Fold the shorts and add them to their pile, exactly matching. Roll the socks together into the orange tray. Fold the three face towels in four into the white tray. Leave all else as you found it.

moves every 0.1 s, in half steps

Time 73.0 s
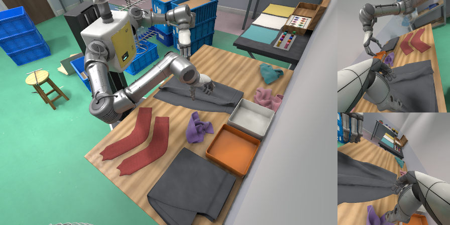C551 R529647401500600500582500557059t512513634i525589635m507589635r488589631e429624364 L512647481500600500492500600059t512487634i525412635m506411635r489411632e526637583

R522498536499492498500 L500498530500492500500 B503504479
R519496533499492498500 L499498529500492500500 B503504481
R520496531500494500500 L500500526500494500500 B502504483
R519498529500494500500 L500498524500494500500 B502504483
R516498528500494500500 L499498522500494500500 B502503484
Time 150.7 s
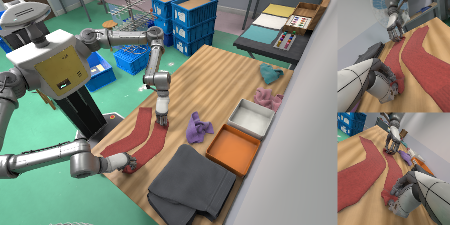C551 R437692329503600502586496551010t518545628i524568633m507574633r489577631e328631308 L478692396500600496505504600002t519450626i524434632m506429633r488424631e469629510

Rt501518493i499486496m499490498r500493500 L497498497t498495500i500508499m500507500r500508500
R502498504t499507498i500492498m500493499r500493500 L497498497t498500501i500506499r500507500
R503498503501500497500t498501501i500494499m500496500r500494500 L498498496t498504503i500504500m500502501r500506500
Rt498498502i500495499m500498501r500495500 L498500496t498504503r500505500
R501500502t498496503i500497500m500499501r500495500 L498498496498500501500t498506503i500500501m500499501r500502500
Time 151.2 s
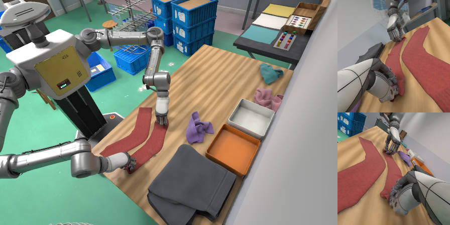C551 R438692329505600503586495551000t519549629i524564633m506566633r489567632e328631308 L478692395500600495505505600002t518454631i524437633m506434633r488434632e469629509

R502500504t498496502m500499501r500496500 L498498496t498513504i501494502m500498502r500498500
R502498504t498498502r500497500 Lt498513504i501495502
R502498504t499501500i500498500m500498500r500498500 L497500497t499507502r500500499
R503500503t500508497i499494498m500497499r500498500 L497502497t499500500r500503500
R503500503501500497500t500512495i499492498m500495499r500498500 Lt501489497i499506498m500503499r500505500
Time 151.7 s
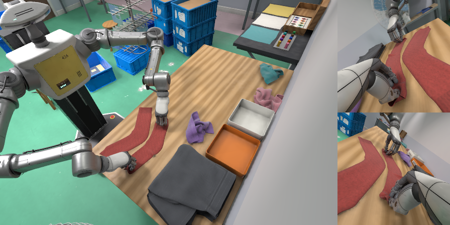C551 R439692330505600503586494551000t518547631i524561633m506563633r489562632e329631308 L478691394500600494505506600014t516463633i525432635m506433635r488434631e470629508

R503500503t501520490i498488495m500493498 L498502496498500501500t502477492i498513496m500507498
R502500504t502521490i498487495r500499500 L498502496t503470486i498517493m500509496
R502500504t502522489i498486494m500494498r500498500 L498500496t502477489i498514495m500508497r500501500
R502500504t502522489i499485494 L499500498497500499500t502477488r500501500
Rt502523489i499484494m500494498r500498500 Lt502477489
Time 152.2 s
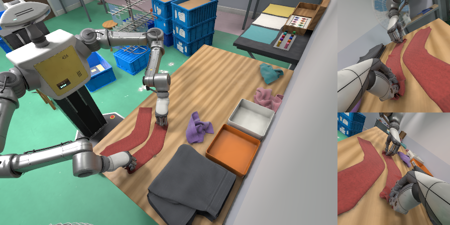C551 R440692331506600503586493551000t518548631i524561634m506560633r489560632e329632308 L478692393499600493505507600000t518452631i524437634m507438633r488438631e470630508

Rt502523489r500498500 L497500499t502477488i499516494m499507498r500502500
R499500503t502522489i497484493m499493497 Lt502476488r500502500
Rt502522489i496483493m499492497r500498500 Lt502476488i498517493r500502500
Rt502522489 Lt502476488i497517493m500507497r500502500
Rt502522489 Lt502476488i497518493
Rt502522488i498481492m500492496r500499500 Lt502476487m500507497
Rt502523488 Lt502476487r500501500
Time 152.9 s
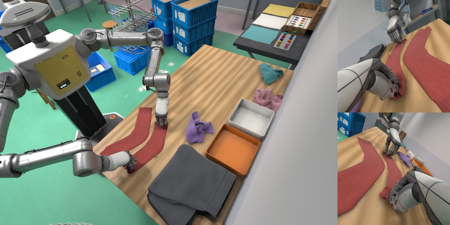C551 R440692331506600503586493551000t519550631i524561635m506559634r489557632e330632308 L478692393500600492505508600000t518451631i525437635m506440634r489441631e470630508

Rt502523488 Lt502475487m500508497
Rt502522488r500499500 Lt502475487
Rt502521489m500491496 Lt503475487i497519493r500501500
Rt501519490r500499500 Lt503475487
Rt501519490m500493497 Lt503474486
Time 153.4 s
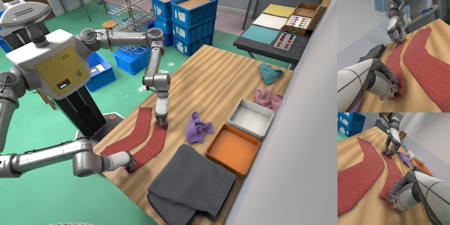C551 R440692331506600503586493551000t520555629i527559635m506556633r489556632e330632308 L478692393500600492505508600000t518452632i524438635m506440634r489442631e470630508

Rt501519490i495482492r500499500 Lt503473486i497519492m500508496r500501500
Rt501519490m499495498 Lt503473486
Rt501519490m499495498r500499500 Lt503473486i498519492
Rt501518490r500499500 Lt503473486
Rt501518490 Lt503473486
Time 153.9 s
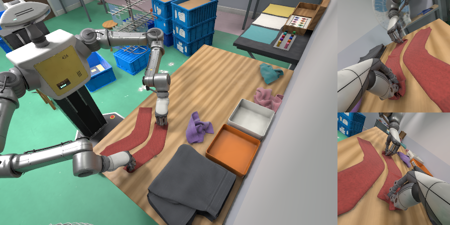C551 R440692331506600503586493551000t520557629i529559635m505551631r489554632e330632308 L478692393500600492505508600000t518451632i525437635m506440634r489443631e470630508

Rt501518489 Lt503474486
Rt501518490 Lt503474486
Rt501518490i493481492r500499500 Lt503474486m500509496
Rt501518490 Lt503474486
Rt501517490i491483493m500498500 Lt503474486
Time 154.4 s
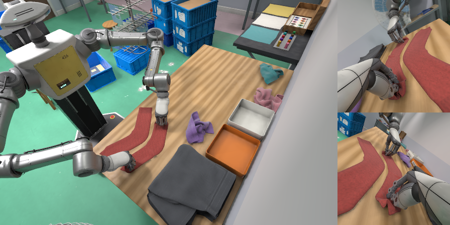C551 R440692331506600504586493551000t521560628i531555634m505550631r489553632e330632308 L478692393500600492505508600000t518451632i526438635m507440635r489443631e470630508

R498496501t501515491r500499500 L499498503t503473486m499509496r500501500
R500490500t501515491i492484493 L498492501t503473486e502486495
R500490500t501517490i494478490 L498490501t503473486e502486495
Rt501517490i494476489 Lt503474486i496520492e501496493
Rt501516490i491481491m500499499r500499500 Lt503474486
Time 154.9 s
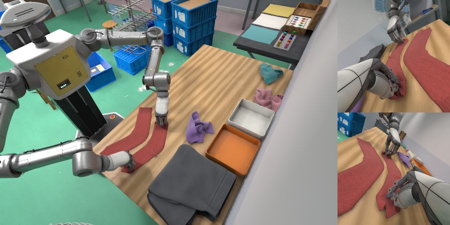C551 R440690331505600504586493551000t521560628i531556635m505549631r489552632e330631308 L478691393499600492505508600000t519451632i526437635m506440635r489444631e470628508

Rt501515491i491484493 L498496501t503473486
Rt501515491 Lt503473486m500510496
Rt501515492r500503500 L498498501t503473486
Rt502507495i492488495m501501501 Lt503473485r500501500
Rt501502498i493491497m501503502 Lt503474486
R498496501t500498499i494493498m501504502r500502500 Lt502478490i496517493m499508496
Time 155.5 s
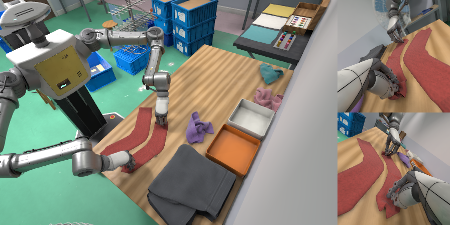C551 R440690331506600503586493551000t521560628i530557636m506549631r489555632e330631308 L478690393500600492505508600000t518451632i526438636m507440635r489445631e470628508

R498492501t498490503i496496500m500506503r500503500 Lt502481492i496515494
R498490501t496481504i498504501m500511503r500506500 Lt501483493i497514495m500507497
R499488503t497483504i500504501m500508503r500504500 Lt501485493
R499488503t497484503i500505501m500509502r500505500 Lt501486494i498514495m500506497
R498488501t499494501i500505501m500503501r500502500 Lt501486494i497513495r500501500
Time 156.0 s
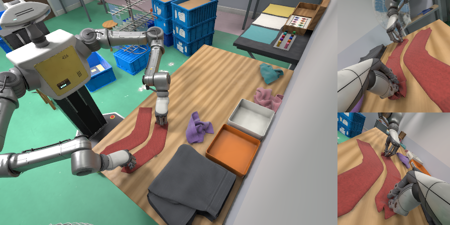C551 R440688331506600503586493551003t517541632i528559637m506560635r489560632e330630308 L478690393500600492505508600000t518451633i526438636m506440635r489445631e470628508

R498488501t499495501i500509502m500504501r500504500 Lt501487494
R498490501t500498501i500508501m500502500 Lt501487495
R498492501t499496501i499506499m500504500r500504500 Lt501487495i498512496
R498494501t500500501i499501498m500501500r500501500 Lt501487495m500505498
R498494501t500498500i499503497m500504500r500503500 Lt501488495
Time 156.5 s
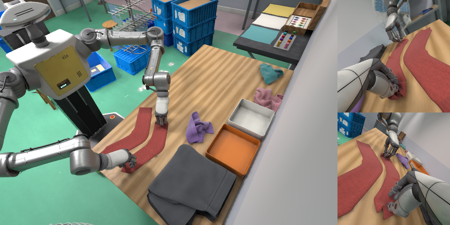C551 R440686331506600503586493551014t516535633i526565638m506565635r489565632e329629308 L478690393500600492505508600000t518451633i525438636m506441635r489446631e470628508

R498494501t500500501i500501499m500501500r500501500 Lt501488495
Rt499497501i499504499m500504500r500504500 Lt501487495
R496496502t500498501i499501500m500502500r500502500 Lt501488495
R496496502498500501500t499496500i499505500m500505500r500505500 Lt501488495
R496494502t500499500i500501500m500501500r500501500 Lt501487495
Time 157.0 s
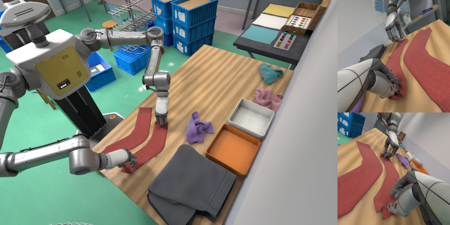C551 R440686330505600503586494551021t516532635i525569636m506569635r489569632e329629308 L478690393500600492505508600000t518452633i525438636m506441635r489446631e470628508

R498494501t500497500i500503500m500503500r500503500 Lt501487495
R497494499501500502500t500499500i500500499m501500500r500500499 Lt501488495
Rt499496500i500503500m500504500r500504500 Lt501488495
R496496502498498501500t500499500i500501500m500501500r500501500 Lt501487495
R496496502t500497500i500504501m500503500r500504500 Lt501487495
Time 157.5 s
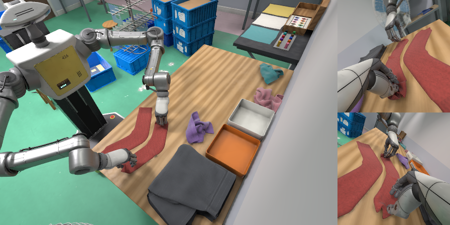C551 R439685330504600503586495552028t515529634i525572635m506573635r489573631e330628308 L478690393500600492505508600000t518451633i525438636m506441636r489446631e470628508

R496496500t500500499i500501500m500501500r500501500 Lt501488495
R496496500501500502500t499496500i500504500m500504500r500504500 Lt501487495
R496496500t500499500i500500499m499500500r500499500 Lt501487495
R496496502498500501500t499497500i500503500m500503500r500503500 Lt501487495
R496496500498500501500t500499500i500501500m500501500r500501500 Lt501487494m500506497
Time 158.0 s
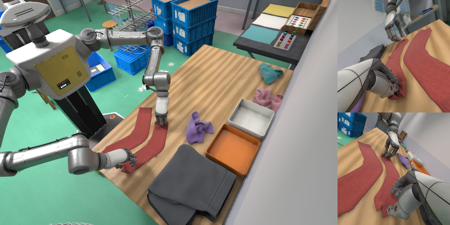C551 R439684330503600502585496552033t515526634i525575635m506575635r489575631e329627308 L478690393500600492505508600000t518451633i525438636m506440636r489446631e470628508

Rt499496500i500504500m500504500r500505500 Lt501487494
Rt500499500i500501500m500501500r500501500 Lt501487494
R498498501499500503500t499496500i500504500m500503500r500503500 Lt501487495
R496498500t500499500i500501500m500501500r500501500 Lt501487495
R496496502t499496500i500504500m500504500r500504500 Lt501487495
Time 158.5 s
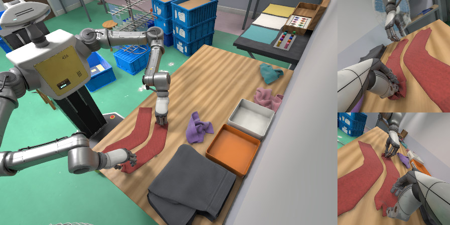C551 R438684330502600501585498552041t514522634i525579635m506579635r489580631e330627308 L478690393500600492505508600000t518451633i525438636m506441635r489446631e470628508

R496496502t500499500i500501500m500501500r500501500 Lt501487495
Rt499496500i500504500m500504500r500503500 Lt501487495
R497498499t500499500i500501500m500501500r500501500 Lt501487495
Rt499496500i500503500m500504500r500504500 Lt501487495
R498498501498500501500t499494500i500506500m500506500r500506500 Lt501487495
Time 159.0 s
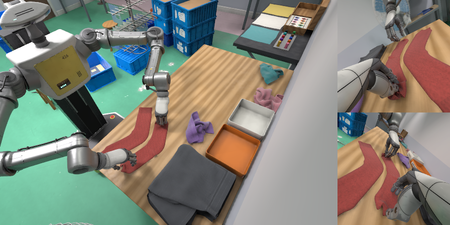C551 R438684329502600501585498552048t513519634i525583635m506583636r489583631e329627308 L478690393500600492505508600000t518451633i525438636m506441636r489446631e470628508

Rt499491500i500509500m500509500r500509500 Lt501487494
Rt498490500i500511500m500510500r500510500 Lt501487494
Rt499491500i500508500m500508500r500509500 Lt501487494
Ri500505500r500505500 Lt501487495
R498498501500498500500t500499500i500501500m500501500r500501500 Lt501487495
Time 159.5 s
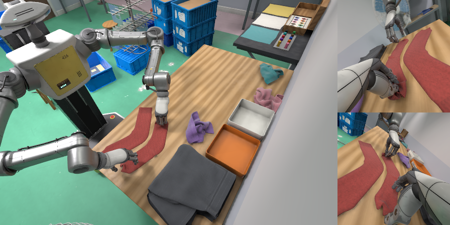C551 R438684329501600501585498552074t511506634i525596635m506596636r489597631e330626308 L478690393500600492505508600000t518452633i525438636m506441635r489446631e470628508

R501502506500496500500 Lt501487495
R505506511500492500500t500500499i500499500 Lt501487495
R509514516500486500500t500501500i500498500 Lt501487495
R512516517500484500500t500506500i500496500m500497500r500499500 Lt501487495
R512518517500486500500t500501500i500499500m500499500 Lt501487495
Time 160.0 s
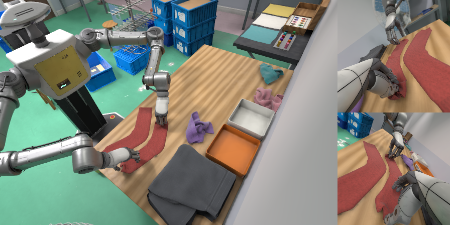C551 R440686332501600501580498560071t512508634i525594635m506595636r489596631e333629309 L478690393500600492505508600000t518451633i525438636m506441636r489446631e470628508

R507516512500490500500 Lt501487495
R504514509500494500500 Lt501487494
R499510503i500501500 Lt501487494
R498510501 Lt501487494
R498510501 Lt501487495
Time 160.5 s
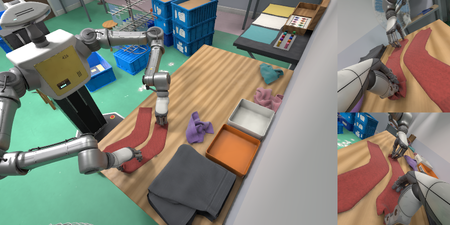C551 R441690334501600501577498563071t512507634i525594635m506595636r489596631e336631310 L478690393500600492505508600000t518452633i525438636m506441635r489446631e470628508

R498508501 Lt501487495
R498504501 Lt501487495
Lt501487495
Lt501487495
Lt501487495
Lt501487495
Rt500501500i500499500m500499500r500499500 Lt501487495
R499500503t500503500i500498500r500496500 Lt501487495
R502500504t500510500i500494500m500497500r500493500 Lt501487494
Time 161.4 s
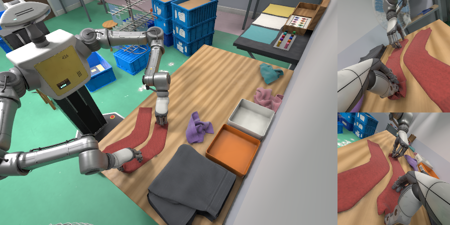C551 R441691334501600501577498563070t512508634i525594635m506594635r489594631e336632310 L478690393500600492505508600000t518451633i525438636m506441636r489446631e470628508

R502500506t501517499i499491500m500495500 Lt501487494
R502500506t501518498i499490499m500494499r500495500 Lt501487494
R502500506t501516498i499490499m500492499r500494500 Lt501487495
R502500504t500508499i500492499m500492499r500493500 Lt501487495
R502500504t499501500i500495500m500494500r500492500 Lt501487495
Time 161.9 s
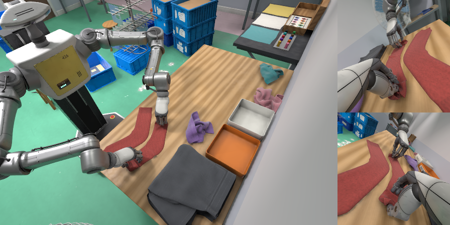C551 R442692335501600501577498563037t515529632i524581634m506584634r489584632e337632311 L478690393500600492505508600000t518452633i525438636m506441635r489446631e470628508

R502500504t499499501m500496501r500494500 Lt501487495
R503498503t499497501i500499501r500497500 Lt501487495
R503500503t499495501i501501501r500501500 Lt501487495
R502500504502500499500t499493501i501503501m500501501r500503500 Lt501487495
R502500504t499496501i501501501m500499501r500501500 Lt501487495
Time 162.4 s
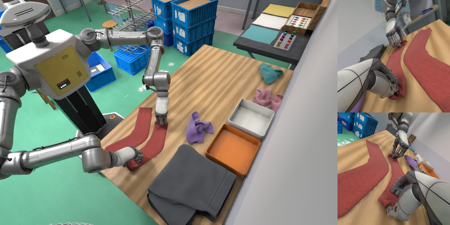C551 R443691335501600502577498563039t514525634i525579635m506580635r489580632e338632311 L478690393500600492505508600000t518451633i525438636m506441636r489446631e470628508

R502500504t499497501m500499500 Lt501487495
R502502506499500498500t500499501i500498500 Lt501487494
R502502506t500502500i500497499m500499500r500496500 Lt501487494
R502502504t501510499i499494499m500497500r500493500 Lt501487494
R503502503t501516497i499491498m500496499 Lt501487495
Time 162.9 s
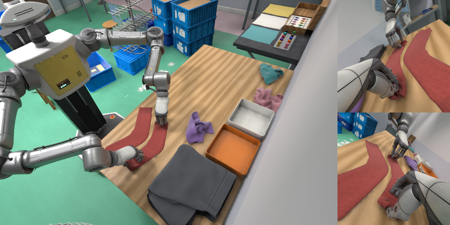C551 R444691336502600501577497563037t514524634i525576635m506578635r489576632e338633311 L478690393500600492505508600000t518452633i525438636m506441635r489446631e470628508

R504502505502500499500t502518496i499490498m500495499r500495500 Lt501487495
R502500506t501514496i499492498m500495499r500496500e508500503 Lt501487495
R502498506501500497500t500508498i500494499m500495500r500496500e505498502 Lt501487495
R502498504t499505499i500495500m500496500r500496500 Lt501487495
R502500504t499504500i500496500m500497500 Lt501487495
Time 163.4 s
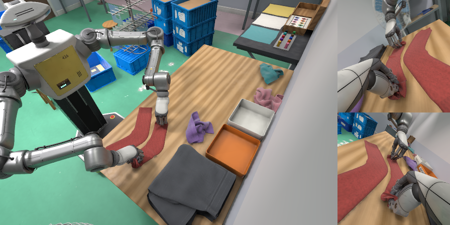C551 R446692337503600502577496563009t517542631i524565634m506570634r489569632e339632312 L478690393500600492505508600000t518451633i525438636m506441636r489446631e470628508

R502498504502500499500t499505499i500495499m500497499r500497500 Lt501487495
R502498506t499506499i500495499m500496500r500496500 Lt501487495
R502500506t500506498m500496500 Lt501487494
R502498506t500506498i499495499r500497500 Lt501487494
R502498504t500507497i499494498m500497499r500497500 Lt501487494
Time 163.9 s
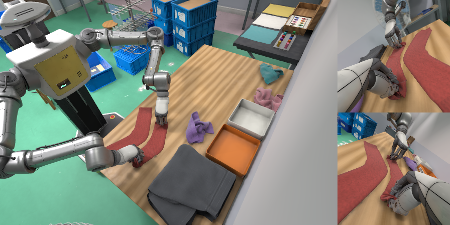C551 R447692338503600503577495563005t518543631i525563634m506566634r489564632e340633312 L478690393500600492505508600000t518451633i525438636m506441636r489446631e470628508

R502500504501500497500t500508497m500497499 Lt501487495
R502500504t500508497 Lt501487495
R502498504t500508498 Lt501487495
R502498504t500508498 Lt501487495
Rt500508497i499493498 Lt501487495
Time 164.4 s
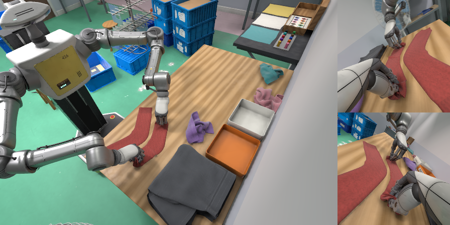C551 R448692339504600504577494563005t518543632i524563634m506565634r489562632e341633312 L478690393500600492505508600000t518452633i525438636m506441635r489446631e470628508

Rt500508497m500497499r500499500 Lt501487495
Rt500508497 Lt501487495
Rt500509497 Lt501487495
Rt500509497 Lt501487495
Rt500509497 Lt501487494
Rt500509497m500497499r500499500 Lt501487494
Rt500509497 Lt501487494
Rt500509497i499492498 Lt501487495
Rt500509497 Lt501487495
R499494503t500509497m500496499 L498494501t501487495
R499490503t500510496r500499499 L498490501t501487495
R501482502t500510496i499492497 L498484501t501487495
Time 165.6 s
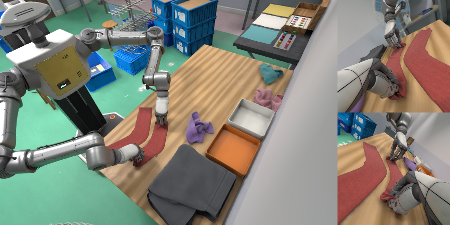C551 R448691339504600504577494563004t517543632i524562635m506564634r489560632e341633312 L478690393500600492505508600000t518452633i525438636m506441635r489446631e470628508

R498478501t500511496r500499500 L496480500t501487495
R498474501t500510496 L496478500t501487495
R498474501t500510496 L497478499t501487495
R499474503t500511496 L498476501t501487495
R499474503t500511496 L498478501t501487494
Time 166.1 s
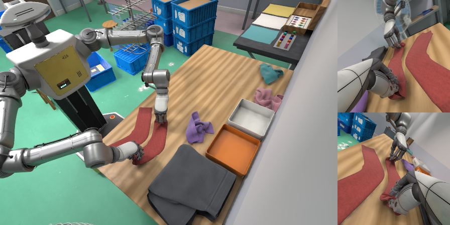C551 R448686339505600504577494563004t517543632i524562635m506564634r489560632e341630312 L478685393500600492505508600000t518451633i525438636m506441636r489446631e470625508

R499478503t500511496 L497480499t501487494
R499484503t500511496 L497486499t501487494
R499490503t500511496 L498490501t501487495
R498494501t500511496 Lt501487495
Rt500511496 Lt501487495
